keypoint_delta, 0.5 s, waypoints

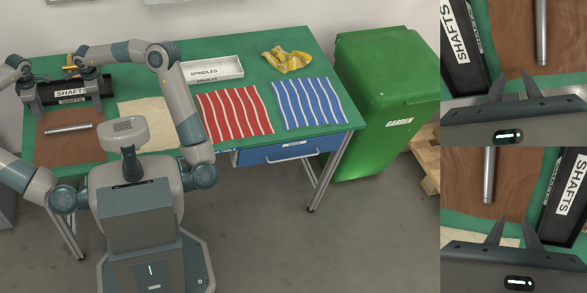R -455 1286 1177, 0 100 0, -27 0 96, 45. L -682 1291 1124, 0 100 1, 24 1 -97, 44. Base. Camera 2195, 4 80 60, 100 -5 0

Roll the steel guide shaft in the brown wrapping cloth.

R485511496500500500503500501 L500506500500501500500501500 B500500500
